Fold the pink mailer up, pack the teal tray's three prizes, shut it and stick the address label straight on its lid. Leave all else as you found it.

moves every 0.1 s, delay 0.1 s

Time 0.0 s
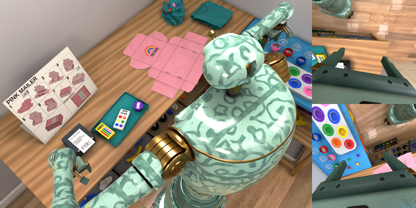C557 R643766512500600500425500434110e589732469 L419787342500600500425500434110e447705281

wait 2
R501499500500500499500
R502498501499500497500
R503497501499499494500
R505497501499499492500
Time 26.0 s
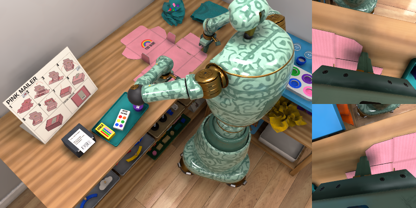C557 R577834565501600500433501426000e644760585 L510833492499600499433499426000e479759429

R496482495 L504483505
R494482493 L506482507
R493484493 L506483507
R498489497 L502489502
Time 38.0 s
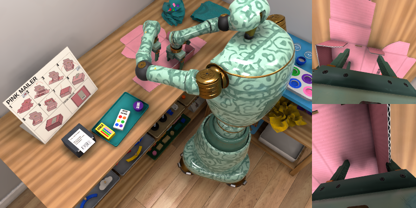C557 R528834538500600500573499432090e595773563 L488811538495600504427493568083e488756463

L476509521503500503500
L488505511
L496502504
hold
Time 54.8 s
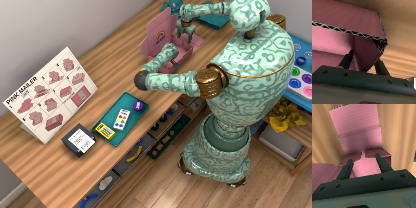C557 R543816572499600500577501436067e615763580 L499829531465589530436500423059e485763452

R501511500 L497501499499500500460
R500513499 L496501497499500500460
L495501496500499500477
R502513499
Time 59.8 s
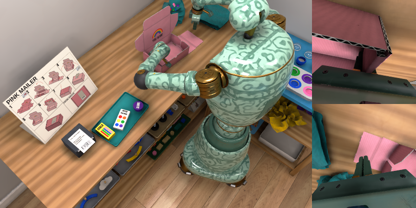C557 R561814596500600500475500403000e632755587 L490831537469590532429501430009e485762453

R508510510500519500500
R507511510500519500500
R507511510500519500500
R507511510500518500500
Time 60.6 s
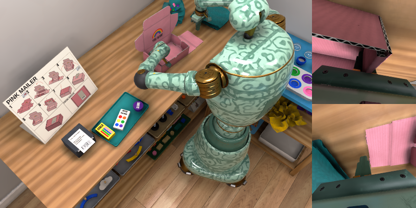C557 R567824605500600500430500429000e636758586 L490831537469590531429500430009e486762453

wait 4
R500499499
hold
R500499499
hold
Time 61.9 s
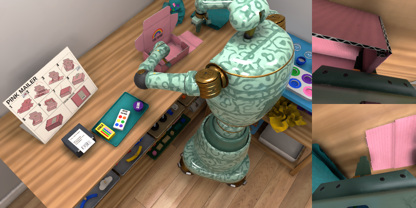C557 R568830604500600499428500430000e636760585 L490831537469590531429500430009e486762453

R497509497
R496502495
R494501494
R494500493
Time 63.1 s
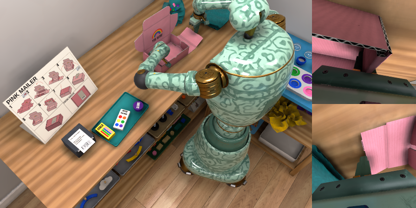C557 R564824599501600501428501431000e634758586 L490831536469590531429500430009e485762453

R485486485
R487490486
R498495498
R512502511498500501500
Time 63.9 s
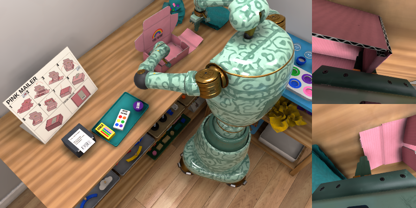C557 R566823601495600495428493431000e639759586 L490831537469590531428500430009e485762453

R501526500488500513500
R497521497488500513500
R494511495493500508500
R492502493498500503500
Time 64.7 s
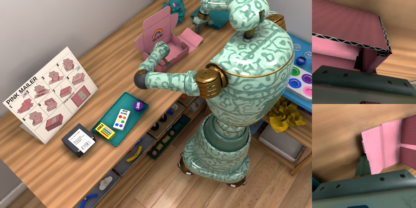C557 R563830599477595478432468434000e642764584 L490831537469590531428500430009e485762453

R486468486
R484470484
R481473482
R480476480
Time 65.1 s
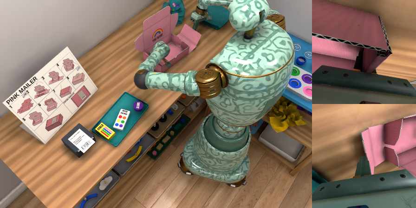C557 R558817593477595478432468434000e640760586 L490831537470590531428500430009e485762453

R479479480
R480483481
R487490487
hold
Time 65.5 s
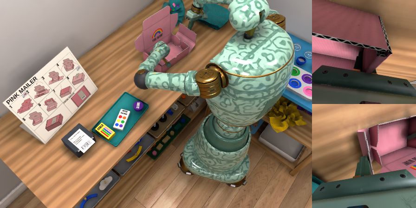C557 R549808585477595478432468434000e634756586 L490831537469590531429500430009e486762453

hold
hold
R498501498500500500540
R494502494500500500540
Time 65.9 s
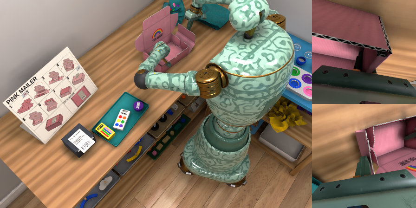C557 R548807584477595478432468434000e633756586 L490831537470590531428500430009e485762453

R487503487499500501540
R480504481498500502518
R478509478
R478514479499500501500
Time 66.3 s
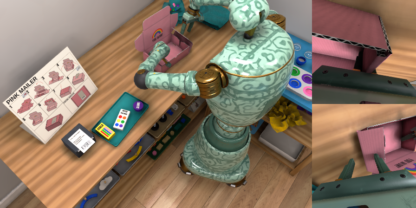C557 R543808579475594477432466435058e629757585 L490831537470590531429500430009e485762453

R484518484
R490518490502500499500
R494515493508501496500
R494512494514502494500
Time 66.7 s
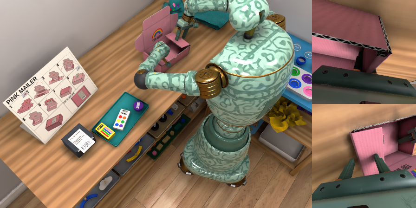C557 R536815572475594476432465435058e622761583 L490831537470590531428500430009e485762453

R493513497517502495500
R493516500518502498500
R496515503516501500500
R498511503513501501500
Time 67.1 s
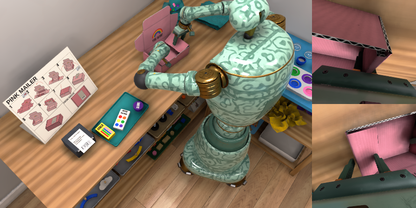C557 R533821571480598499428485432058e615762581 L490831537470590531428500430009e485762453

R499508504511501501500
R499509504510501502500
R500511508512500504500
R502512512514500506500
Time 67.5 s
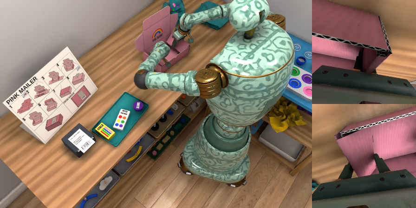C557 R532826573478596518428496431058e614764579 L490831537470590531429500430009e485762453

R502510511512501507500
R502507508508501507500
R501503505504500504500
hold
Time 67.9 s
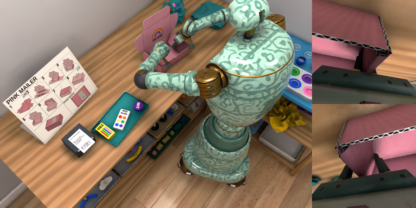C557 R532829576470590532427500431058e618767579 L490831537470590531429500430009e486762453

hold
hold
R502500502500500500460
R503500503500500500460
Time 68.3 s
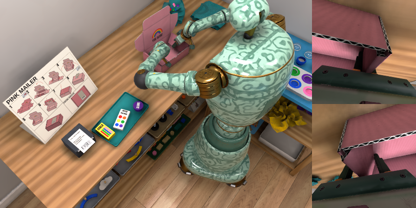C557 R533830577469589532428500431051e618768579 L490831537470590532429501430009e486762453

R503500503501500500460
R503500504501501500478
hold
hold
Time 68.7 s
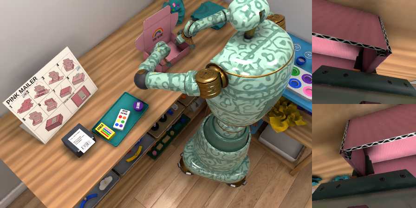C557 R533830578469589532428500431009e619768579 L491831537469589532429501430009e486762453

hold
hold
R500503500500500501507
R500508500
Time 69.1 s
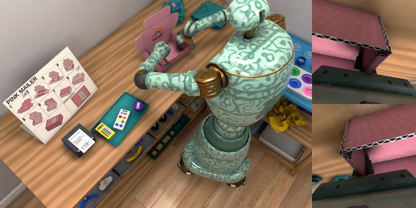C557 R533830578470589533428501431008e619768579 L491831537469589532429501430009e486762453

R500511500
R501513500501500501507
R501516500
R501518500
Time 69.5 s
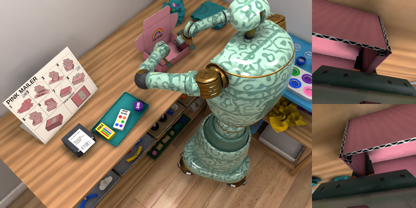C557 R533831578468589533428500431009e619768579 L491831537470590531429500430009e486762454

hold
R501515500500501500507
R501508500
R501501500
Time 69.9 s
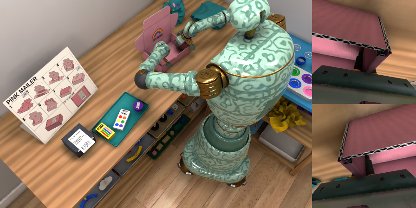C557 R533832578469590532428500431009e619769578 L491831537470590531429500430009e486762453

R501500500
hold
hold
R506483494501500500536 L504485493501500502540
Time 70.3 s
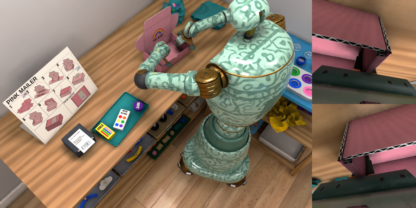C557 R533832578469589532428500431009e619769579 L491831537469590532429500430009e486762453

R512465488 L510467487501500502540
R516453484501500501500e509479512 L515454484501500501540
R517455484e509477512 L515455481500500500520e489474490
R518464492500494499500 L506463473497504498500
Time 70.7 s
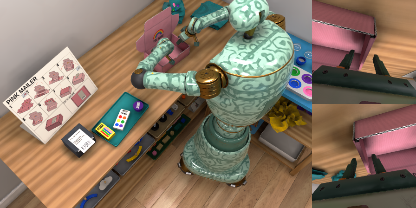C557 R539818573468589533428500431045e622764582 L495817532468589532429500430068e482758450

R518473502500488498500 L495474464494508497500
R517480506500484498500 L489485457492510496500
R513481506500482498500 L486494453492511496500
R510483506500482498500 L485498451492511495500
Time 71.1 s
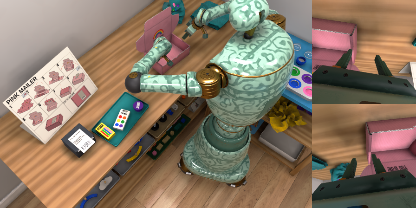C557 R546807573465590527442501419045e631756586 L493808516476593528421498439068e477748437

R508482507500482498500 L484500450491511495500
R507481508500481498500 L484501450491511496500
R505481509500481497500 L484502450491511496500
R503482509500481497500 L484502450491511496500
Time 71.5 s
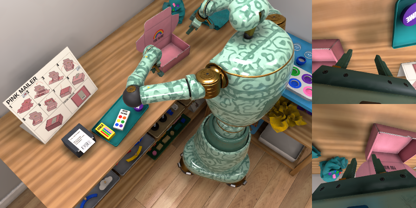C557 R549798577461591515469503405045e640750588 L485808493487597519411497455068e477744412

R501481509500482498500 L484502450491512495500
R501482510500482498500 L484502450491512495500
R500481510500481498500 L484502451491511496500
R499482510500481498500 L484504451491511496500
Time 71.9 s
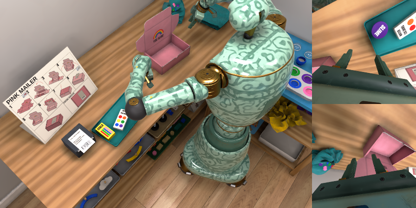C557 R549791581461592505493503400045e642747589 L479809474495599510405498470068e481742400

R498481510501481498500 L486506454491511496500
R497482510501481497500 L492504471494507497500
R497483511500482497500 L497501490
R496484512500482498500
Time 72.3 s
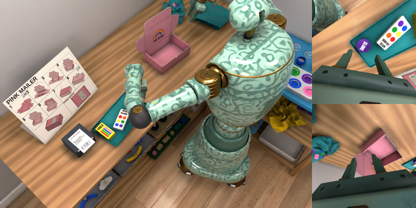C557 R548783585465593495521503402045e640744589 L474811459500600501402501482068e485740389

R495484511500481498500
R493484511500481498500
R491485511500482498500
R489489512501482498500
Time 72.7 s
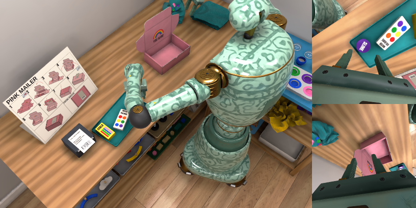C557 R546776590470594485548501412045e633741589 L474811459500600500402500482068e485740389

R486492513501482498500
R478499515500485498500
R473505515500490499500
R481505509501495500500 L500500499
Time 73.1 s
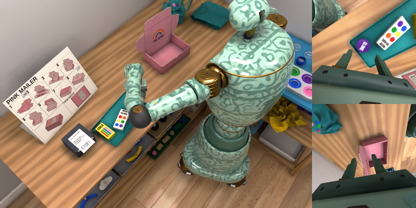C557 R538774596477595478567499426045e620738587 L474811459500600500402500481068e485740390

R493502503
hold
hold
hold
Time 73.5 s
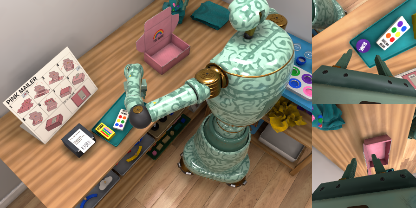C557 R535775598477595479569500428045e613738585 L474811459500600500402500481068e485740389

hold
L501499499
L502498499
hold
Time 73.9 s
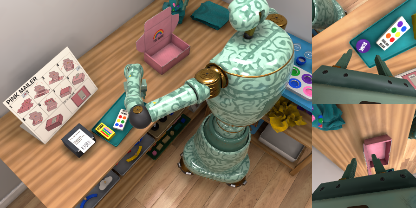C557 R534775598477595479569500428045e614738585 L474811459500600500402500481068e485740389

hold
hold
L501521499
L502539499
L502536499
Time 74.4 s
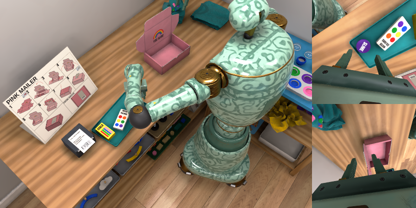C557 R535775598477595479569501428045e614738585 L475814459500600500402500481068e485741390

L501523499500500501500
L501516499
L501515499
L500516500
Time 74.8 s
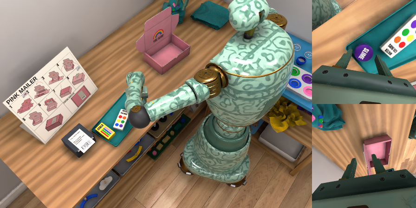C557 R535775598477595479569501428045e614738585 L475826459500600500402500481068e484745392

L500516500
L501510499
L501503499
hold
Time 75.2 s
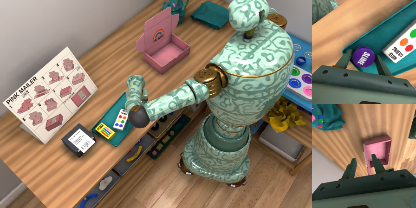C557 R534775598477595479569500428045e614738585 L475832459500600500402500481068e484747394

hold
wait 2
L500499500500500500497
hold
L500500500500500500497
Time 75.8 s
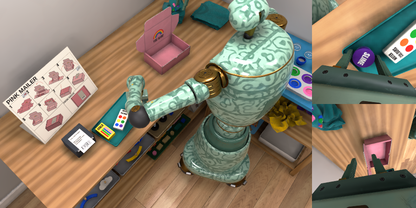C557 R534775598477595479569500428045e614738585 L475832459500600500402500481065e484747394

L500500500500500500497
L501500499500500500497
L501499499500500500497
L500499500500500500497
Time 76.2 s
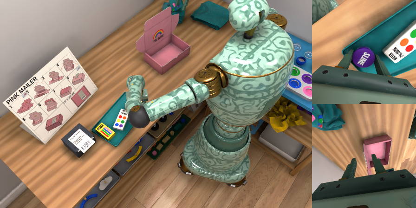C557 R534775598477595479569500428045e614738585 L475832459500600500402500481059e484747393

L500499500500500500497
hold
L501500500500500500497
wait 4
L501479502
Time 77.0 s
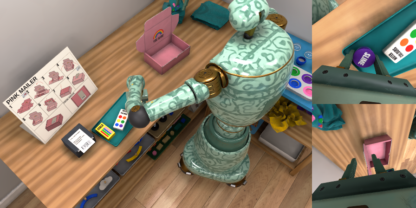C557 R534775598477595479569500428045e614738585 L475832459500600500402500481056e484747394

L504459507
L512459520500499500500e495489507
L519471534500498500500e488494524
L523481542500498500500
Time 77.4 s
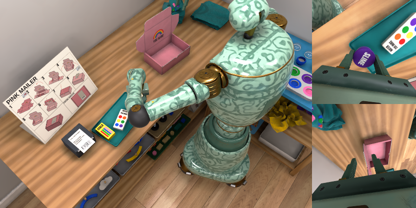C557 R535775598477595479569501428045e614738585 L477820463500600500402500481056e483743394

L524486544500498500500
R501499500 L525488545500498500500
L524488546501498500500
L524490546501498500500
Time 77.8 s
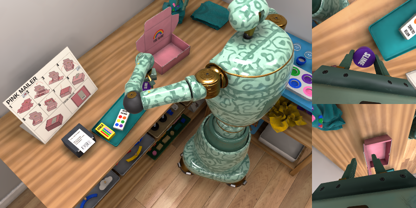C557 R534775598477595479569500428045e614738585 L487813481500600500403500478056e477744411

L524491546501498500500
L525492546500498499500
L524492546500498500500
L524494546501498500500
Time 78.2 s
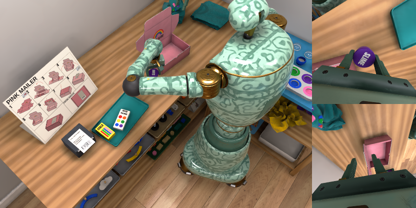C557 R535775598477595479569500428045e614739585 L497809501500600500403500475056e476743433

L524495546501498500500
L524496546500498500500
L524498546500498500500
L524500546501498500500
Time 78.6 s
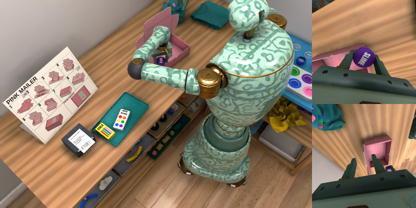C557 R535775598477595479569500428045e614739585 L508807521500600500404500472056e481742455

L524502546501498500500
L524507545
L523510541501499500500
L514507525
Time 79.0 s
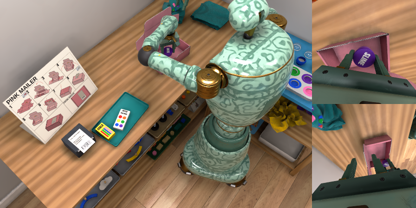C557 R535775598477595479569500428045e614739585 L518809541500600499405500469056e492744474

L505502508501499500500
hold
hold
hold
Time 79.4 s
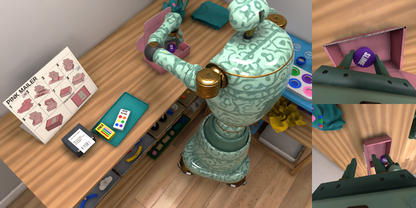C557 R535775598477595479569500428045e614739585 L522810547500600500405500468056e497745480

hold
L501516497
L502533494500499501500
L501540494
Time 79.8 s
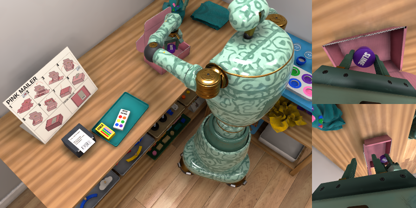C557 R535775598477595479569500428045e614739585 L522813547500600500405500468056e497747480

L501536498
L501528499
L500520499
L499512499
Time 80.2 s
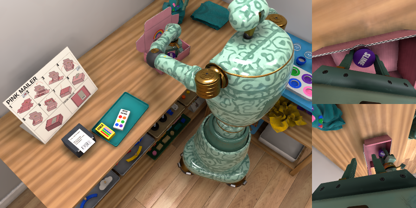C557 R535775598477595479569500428045e614739585 L522828546500600500406499467056e500756480

L500507500
L500502500
hold
hold
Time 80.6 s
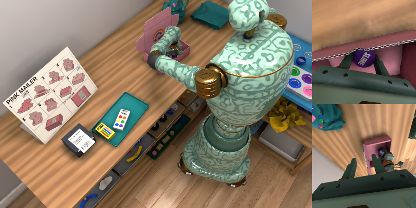C557 R535775598477595479569500428045e614739585 L522832546499600500406499467056e501758479

L501501499500500500510
hold
hold
L500499500
